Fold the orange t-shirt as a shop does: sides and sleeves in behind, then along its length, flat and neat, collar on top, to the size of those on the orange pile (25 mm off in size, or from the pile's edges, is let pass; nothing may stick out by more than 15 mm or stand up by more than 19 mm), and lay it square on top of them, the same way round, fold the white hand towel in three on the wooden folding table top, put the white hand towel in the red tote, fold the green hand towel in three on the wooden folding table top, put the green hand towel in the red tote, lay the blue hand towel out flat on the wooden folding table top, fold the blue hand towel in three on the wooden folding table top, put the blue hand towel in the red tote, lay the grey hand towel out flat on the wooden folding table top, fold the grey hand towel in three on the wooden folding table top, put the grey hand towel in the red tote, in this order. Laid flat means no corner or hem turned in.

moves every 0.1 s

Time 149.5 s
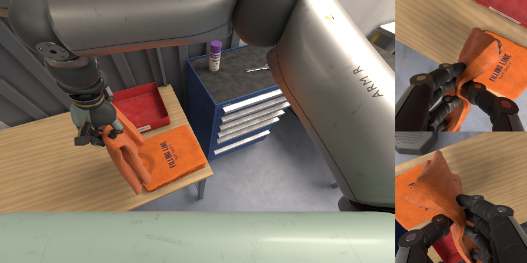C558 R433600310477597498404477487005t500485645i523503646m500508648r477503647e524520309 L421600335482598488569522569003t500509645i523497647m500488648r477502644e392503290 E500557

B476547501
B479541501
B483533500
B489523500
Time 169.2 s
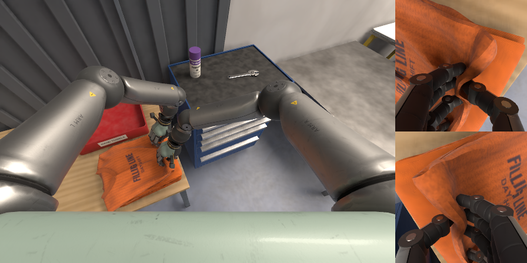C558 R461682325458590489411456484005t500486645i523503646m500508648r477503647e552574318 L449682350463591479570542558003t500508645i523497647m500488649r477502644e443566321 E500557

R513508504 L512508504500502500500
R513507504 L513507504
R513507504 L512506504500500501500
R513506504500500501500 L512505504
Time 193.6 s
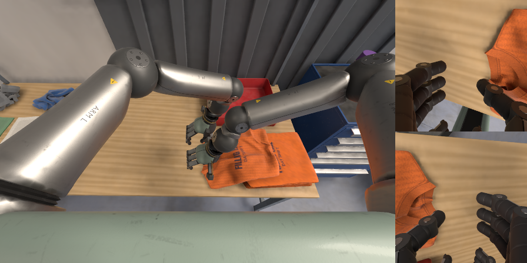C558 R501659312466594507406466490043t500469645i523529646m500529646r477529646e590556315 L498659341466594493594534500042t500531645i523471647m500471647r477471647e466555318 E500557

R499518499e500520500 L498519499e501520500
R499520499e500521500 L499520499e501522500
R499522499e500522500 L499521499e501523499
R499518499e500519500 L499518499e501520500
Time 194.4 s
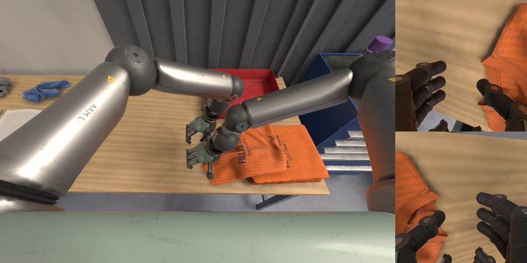C558 R501657312466594507406466490043t500469645i523529646m500529646r477529646e591554315 L498657341466594494594534500042t500531645i523471647m500471647r477471647e466553319 E500557

hold
hold
hold
R501502499500500499500 L500503500500500499500
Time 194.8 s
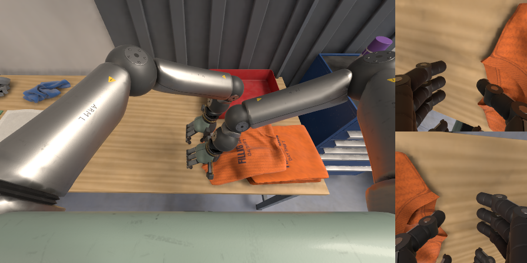C558 R501657312466594507406466490043t500469645i523529646m500529646r477529646e591555316 L498657341466594494594534500042t500531645i523471647m500471647r477471647e466553319 E500557

R502505499 L501506500e504501498
R503509499500500498500 L502509500500500498500e505499498
R504511498500501497500 L504510501500501497500
R505512498501501497500 L503512502500501496500
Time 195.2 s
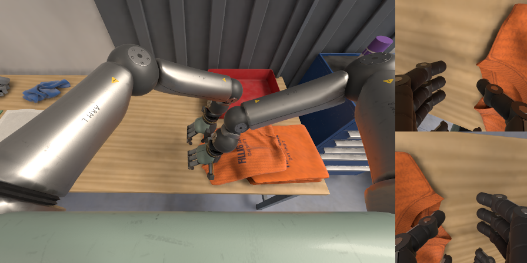C558 R502660312468594507406468490043t500469645i523529646m500529646r477529646e590556316 L500660341468595494595532499042t500531645i523471647m500471647r477471647e467553318 E500557

R504513499501500497500 L503513501500500496500
R502512499500500497500 L501513501
R502513499 L501513501501500498500
R501514499 L500513499
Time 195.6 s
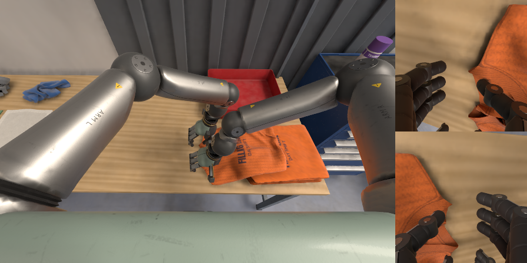C558 R504666312472596507404473491043t500469645i523529646m500529646r477529646e588559316 L501667342472596494596528499042t500531645i523471647m500471647r477471647e467557318 E500557

R500513499 L499512499
R499511499 L500511499
R499507499 L500508499
R499503499 L499503499e502509499
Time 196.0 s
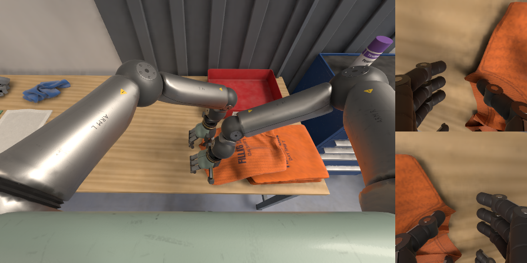C558 R504671312472596507404473491043t500469645i523529646m500529646r477529646e588563316 L501671342473596494596527499042t500531645i523471647m500471647r477471647e468560317 E500557

hold
hold
hold
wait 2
L497499499
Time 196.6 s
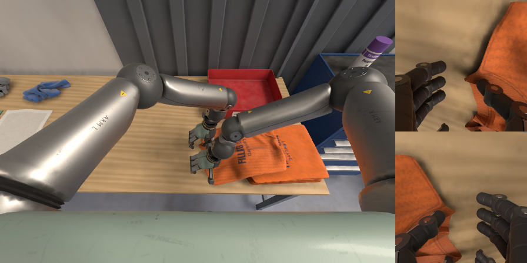C558 R504672312472596508404473491043t500469645i523529646m500529646r477529646e588563316 L501672342473596494596527499042t500531645i523471647m500471647r477471647e467562317 E500557

L496500499
hold
L499499499
hold
L499499499
hold
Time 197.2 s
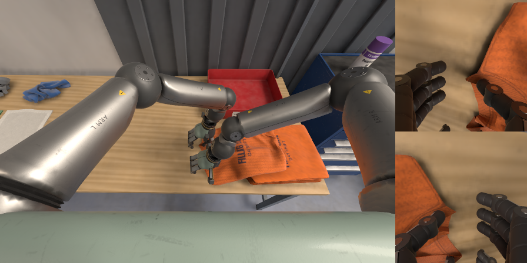C558 R504672312472596508404473491043t500469645i523529646m500529646r477529646e588563316 L501672343473596494596527499042t500531645i523471647m500471647r477471647e467562318 E500557

hold
R499500499 L499500499
R499501499
R499501499 L499501498
R499501500
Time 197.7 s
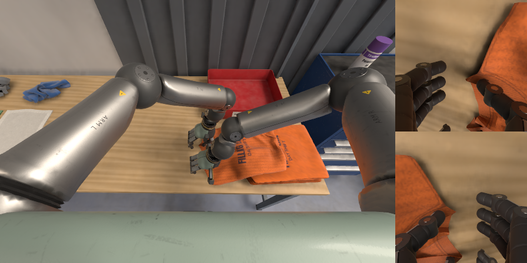C558 R504672312472596508404473491043t500469645i523529646m500529646r477529646e587564316 L501672343473596494596527499042t500531645i523471647m500471647r477471647e467562317 E500557

hold
R499501499 L499500499
hold
R499500499 L499500499
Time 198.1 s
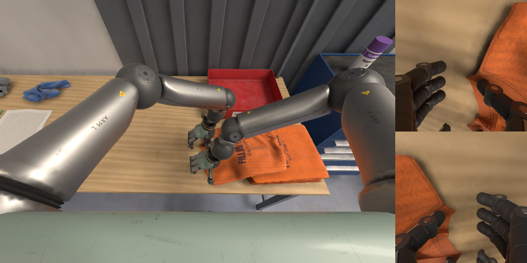C558 R504673312472596507404473491043t500469645i523529646m500529646r477529646e587564316 L501673343473596494596527499042t500531645i523471647m500471647r477471647e467562317 E500557

R499500499
R499501499 L498500499
hold
R498501500
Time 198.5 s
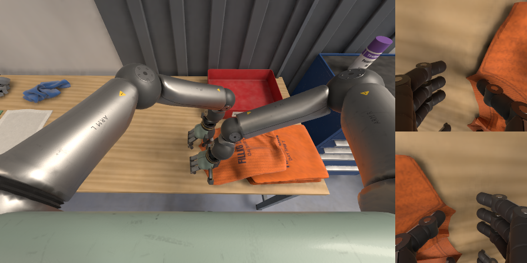C558 R504673312472596508404473491043t500469644i523529646m500529646r477529646e587564316 L500673343473596494596527499042t500531645i523471647m500471647r477471647e467562318 E500557

L499500499
R499500499t500500501
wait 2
R497501499 L497500500
R494500498 L494500501
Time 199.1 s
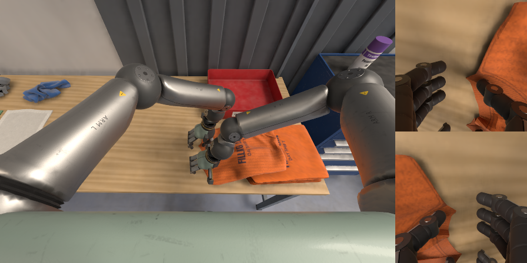C558 R503673312472596508404473491042t500470645i523529646m500529646r477529646e586565316 L500673343473596494596527499042t500531645i523471647m500471647r477471647e466562318 E500557

R489500498 L490500502
R485500497 L486499504
R483499497 L483499505
R483498496t500499500 L483498506
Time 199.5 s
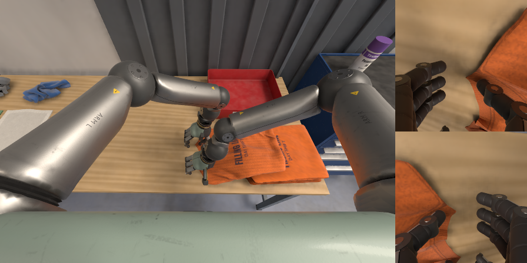C558 R498673312472596508404473491043t500469645i523529646m500529646r477529646e582566317 L495673345473596494596527499042t500531645i523471647m500471647r477471647e462561319 E500557

R483498496 L485498505
R483498497 L485498505
R483498497 L484498504
R483500498t500501500 L484498503
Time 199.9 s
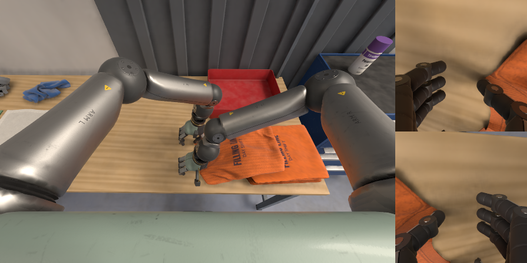C558 R491672310472596507404473491043t500468645i523529646m500529646r477529646e575567318 L489672347473596494596527499043t500531645i523471647m500471647r477471647e457560320 E500557

R482501499 L484499502
R482500500 L483500501
R483500499 L483501500
R483501499 L483501500
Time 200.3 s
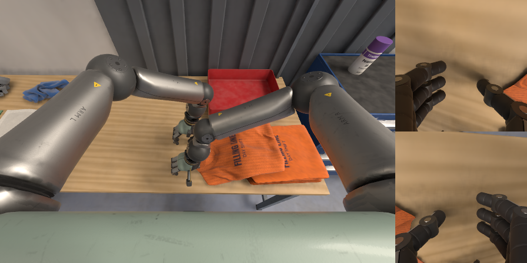C558 R484673311472596508404473491043t500469645i523529646m500529646r477529646e568569319 L482673348473596494596527499043t500531645i523471647m500471647r477471647e452559321 E500557

R483501499 L484499501
R483501500 L485497501
R483500500 L485498501
R484498499 L484500500
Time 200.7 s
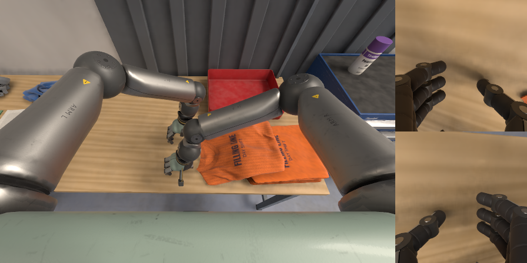C558 R476673311472596508404473491042t500469645i523529646m500529646r477529646e561571319 L475672349473596494596527499043t500531645i523471647m500471647r477471647e446558322 E500557

R484497499 L483500500
R483497499 L483500501
R484499500 L484500501
R484500499 L485501500
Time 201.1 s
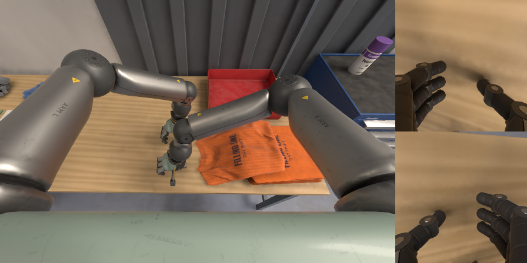C558 R469673311472596508404473491042t500469645i523529646m500529646r477529646e555571319 L468673350473596494596527499043t500531645i523471647m500471647r477471647e440557322 E500557

R486500500 L486501500
R489500499 L489501500
R493500499 L492501500
R497500500
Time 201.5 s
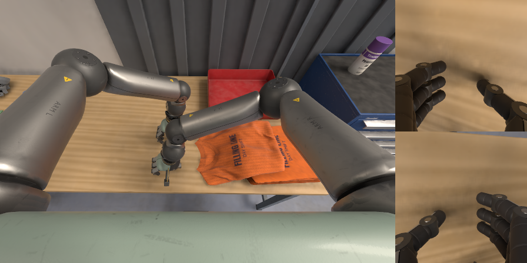C558 R464673311472596508404473491042t500469645i523529646m500529646r477529646e550573318 L463673351473596494596527499043t500531645i523471647m500471647r477471647e436557322 E500557

hold
hold
hold
R505493499t500504500i500497500m500497500r500497500 L504494498t500497500i500504500m500504500r500503500
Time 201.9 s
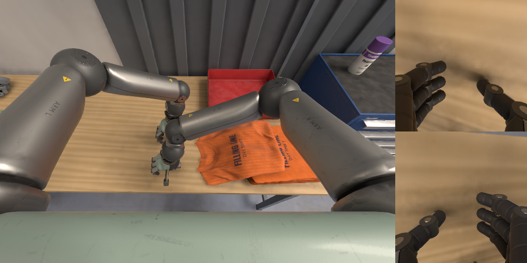C558 R464673311472596508404473491042t500470645i523529646m500529646r477529646e550573318 L463673351473596494596527499042t500531645i523472647m500471647r477471647e436557322 E500557

R510487499t500502499i500499500m500499500r500499500 L510488498t500498500i500501500m500502500r500501500
R515484499t500508498i500496500m500496500r500496500 L516484498t500492498i500505499m500505499r500504499
R519485498500501499500t500503500i500498500m500498500r500498500 L519485496500500500500t500485496i500508498m500508498r500508498
R523487498500501496500t500503500r500499500 L523487496500500497500t500498500i500502500m500502500r500502500
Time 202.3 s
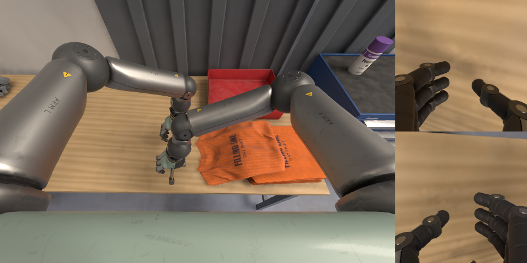C558 R471667311473596508404474492034t500475644i523526646m500526646r477526646e556569320 L470667350474596494597526499026t500521643i523478646m500478646r477477645e439554322 E500557

R525491498500502494500t500509498i500495499m500495499r500495499e508487503 L525491495501499494500t500498500i500502500m500502500r500501500
R527495498499502493500t500500501i500499500m500499500r500500501e507489502 L526495493501499493500t500505502i500497501m500498501r500498501
R529497498499502493500t500497501r500499501e510490502 L527497492500499494500
R530498498499502493500 L529498493500499494500
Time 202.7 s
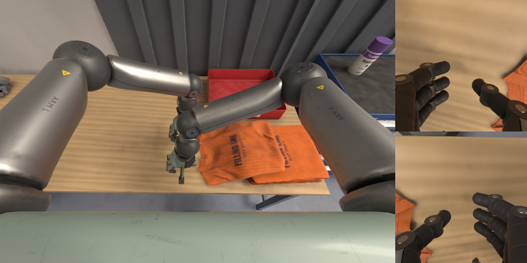C558 R484665310483598508402483495031t500476645i523524646m500524646r477525647e561564321 L482665347483598494599517500031t500525644i523476646m500476647r477476646e440553322 E500557

R530498498499502493500 L529498493501499493500m500499500
R530498498499502493500 L528498493501499493500
R529500498500502493500 L527500494501499493500
R526502499500501493500 L526502495501500494500
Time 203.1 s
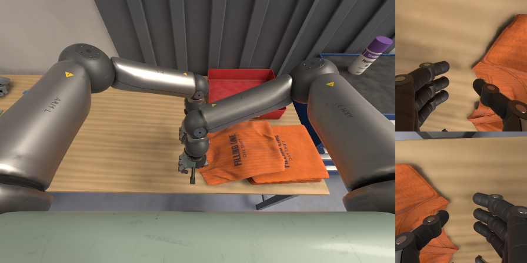C558 R496665310493600507400493498033t500474645i523524646m500525646r477524647e565562321 L494665345493600496600507502032t500525645i523476647m500476647r477476646e442554322 E500557

R524504499500501494500 L524504496500500494500
R521506499500501495500 L521506497500500495500
R517506499500500496500 L517506498500500497500
R510503499 L509503499
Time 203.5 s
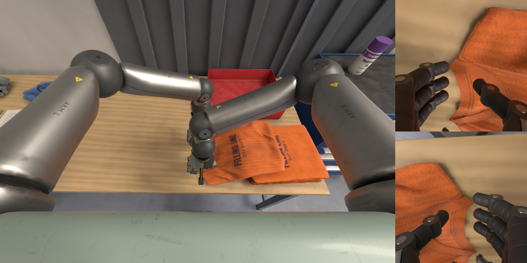C558 R505667310500600507400500498033t500474645i523524646m500525646r477524647e567562320 L503668344499600495600501502032t500525645i523476647m500476647r477476646e445558322 E500557

hold
hold
hold
hold
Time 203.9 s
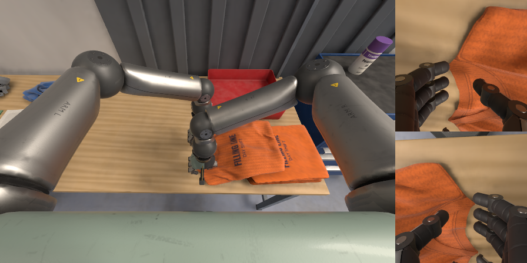C558 R505667310500600507400500498033t500474645i523524646m500525646r477524647e568562320 L503668344499600495600501502032t500525645i523476647m500476647r477476646e446558322 E500557

R500502499 L500501499
R501505500e499500500 L501504499501500499500
R501507500 L502506500
R501508501 L501507501
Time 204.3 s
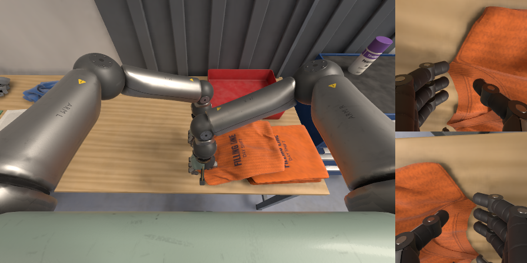C558 R506669310500600507400500498033t500474645i523524646m500525646r477524647e567562320 L503670344500600496600500502032t500525645i523476647m500476647r477476646e446559322 E500557

R501510501 L502508500
R501510500 L502509500
R501507500 L501507500
R500505500 L500504499
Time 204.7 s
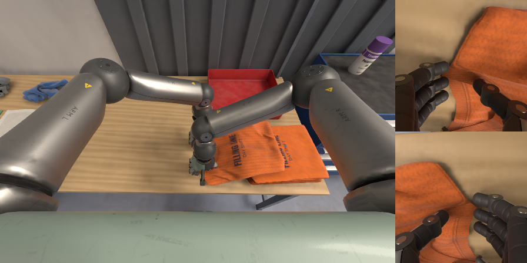C558 R506674311500600507400500498033t500474645i523524646m500525646r477524647e567565320 L504674345500600496600500502032t500525645i523476647m500476647r477476646e447562321 E500557

L500501499500500499500
R500500499 L500500499
hold
hold
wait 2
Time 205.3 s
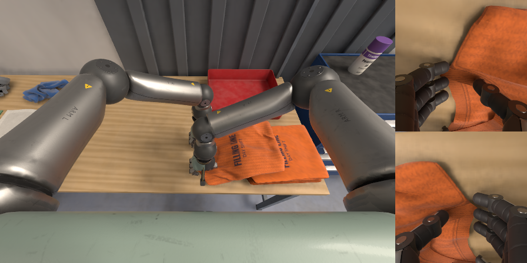C558 R506674311500600507400500498033t500474645i523524646m500525646r477524647e568566320 L504674345500600496600500502032t500525645i523476647m500476647r477476646e447562321 E500557

hold
R499500499
R500501499 L500501499
R500502499 L500502499
R500502499 L500502499
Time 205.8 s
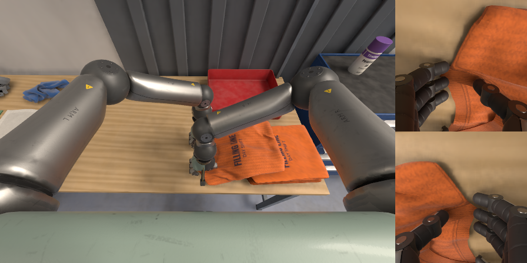C558 R506675311500600507400500498033t500474645i523524646m500525646r477524647e568566320 L504675345500600496600500502032t500525645i523476647m500476646r477476646e447563321 E500557

R500502499 L500502499
R500502499 L499502499
Lt500501500
R500502499 L500502499
hold
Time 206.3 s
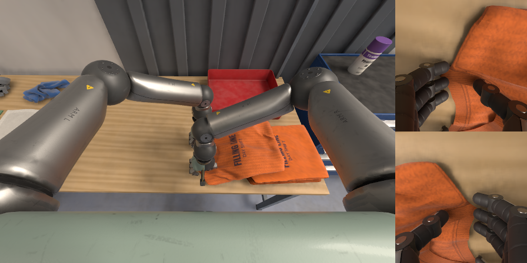C558 R506675311500600507400500498033t500474645i523524646m500525646r477524647e567566320 L504675345500600496600500502032t500526645i523475647m500476646r477476646e448563322 E500557

hold
Ri500500501 Lt500501501
hold
Lm500499501
Ri500501501
Lt500502500
hold
Rt500503500i500497500m500497500r500495499 Lt500497500i500503500m500503500r500503500
Rt500505500i500495500m500496500r500494499 Lt500496500i500505500m500504500r500504500
Rm500496500r500494500 Lt500496500m500504500r500504500
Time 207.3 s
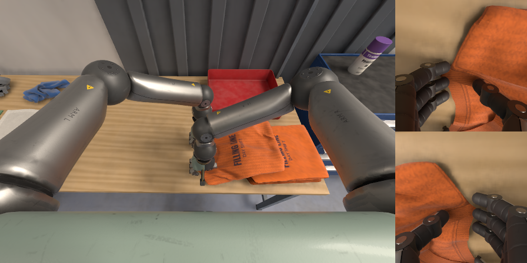C558 R506675311500600507400500498030t500475645i523523647m500523646r477521646e568566320 L504675346500600496600500502030t500524645i523478647m500477646r477478646e448563322 E500557

Rt500505500i500495500m500496500r500495500 Lt500495500i500505500m500504500r500504500
R500501499t500505500i500495500m500496500r500495500 L499502498i500505500m500504500r500504500
Rt500505500i500495500m500496500r500495500 Lt500495500i500505500m500504500r500504500
R500502500t500505500i500495500m500495500r500495500 Lt500495500i500505500r500504500
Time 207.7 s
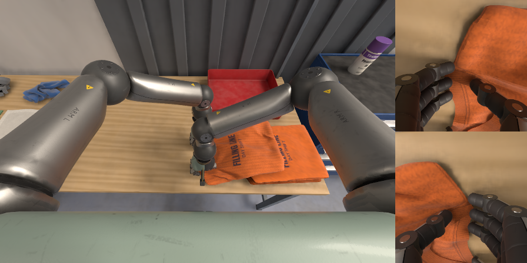C558 R506675311500600507400500498022t500479645i523518647m500519646r477515647e567566320 L504675345501600496600499502022t500521645i523483647m500481646r477482646e448563321 E500557

Rt500505500i500495500m500495500r500495500 Lt500495500i500505500m500504500r500504500
Rt500505500i500495500m500495500r500495500 Lt500495500i500505500r500504500
R500502499t500505500i500495500m500495500r500495500 Lt500495500i500505500m500504500r500504500
Rt500500499i500495500m500494500r500495500 Lt500495500i500505500m500504500r500505500
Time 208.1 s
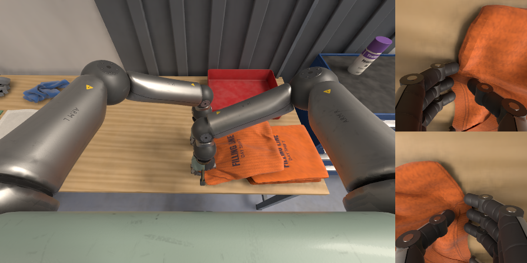C558 R506675311500600507400500498014t500483645i523512647m500514647r477509647e567566320 L505675345501600496600499502017t500517645i523489647m500483646r477487646e447563322 E500557

Rt500499500i500495500m500494500r500495500 Lt500500499i500505500m500505500r500505500
R500501499i500495500m500494500r500495500 Li500505500m500505500r500505500
Ri500495500m500494500r500495500 Li500506500m500505500r500505500
R501502499i500495500m500493499r500495500 Lt500499500i500506500m500505500r500505500
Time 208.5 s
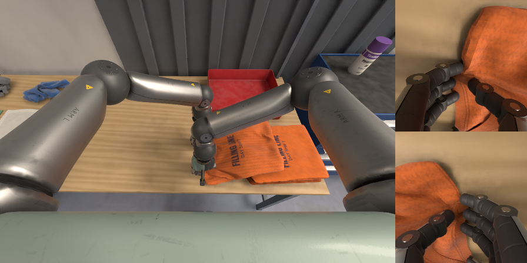C558 R506675311500600507400500498010t500482645i523507647m500509647r477504647e568566320 L504675345501600496600499502015t500518645i523494647m500486647r477492647e448563322 E500557

Ri500495500m500493499 Lt500500501i500506500m500499500r500505500
R501502499i500494500m500493500 Lm500499500r500505500
Rm500494500 L500502498t500499500i500502499m500501500r500501500
Rt500507498i500497498m500497498r500497498 Lt500493498i500504498m500505499r500502499
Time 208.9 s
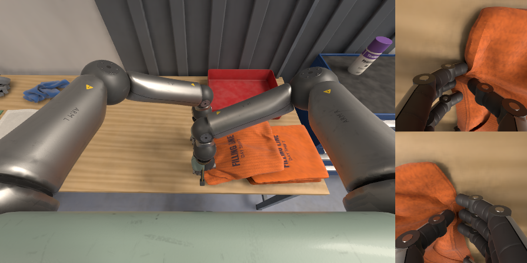C558 R506675311500600507400500498005t500481645i523502647m500504648r477500647e568566320 L504675345501600496600499502015t500518645i523499647m500486647r477497647e448563322 E500557

Rt500513495i500495497m500495496r500494497 Lt500488495i500506497m500508498r500505497
Rt500517493i500494496m500493496r500492496 Lt500484494i500507497m500510497r500507497
Rt500514494 L500501499i500506497
L500501499m500507498
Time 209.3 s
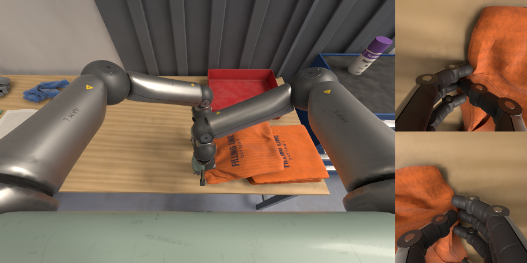C558 R506675311500600507400500498000t500487644i523497644m500504646r477494644e568567320 L504675345500600496600500502000t500506641i523506644m500493645r477503644e448563321 E500557

Rr500498499 L500501499t500495498m500505499r500503499
hold
R500502499 L500502498
Lt500495498m500506498
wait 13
R500500499 L499500499
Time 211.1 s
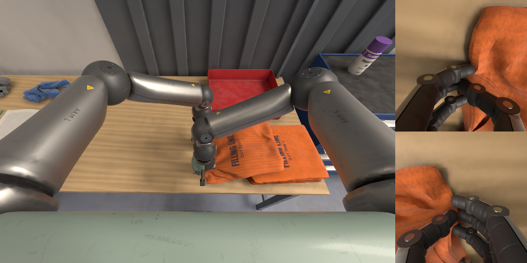C558 R506675311500600507400500498000t500487644i523496644m500504646r477494644e568567320 L504675345500600496600500502000t500505641i523508643m500492645r477506643e448563321 E500557

R499498499 L498498499
R498495499 L497495499
R497492499 L497492498
R497491499 L497490498m500507498
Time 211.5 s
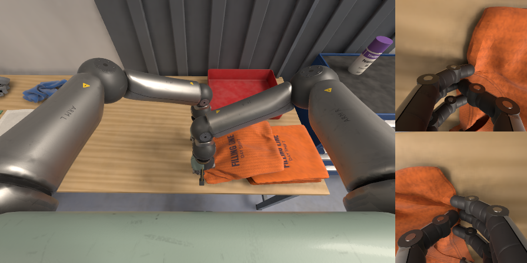C558 R505673311500600507400500498000t500488643i523496643m500505647r477493643e567565320 L503674345500600496600500502000t500505641i523508643m500492646r477506643e446562321 E500557

R497491499i500499500 L496490499
R497491499 L497490500t500495498r500501500
L498494499
R499498499 Li500496500r500497500
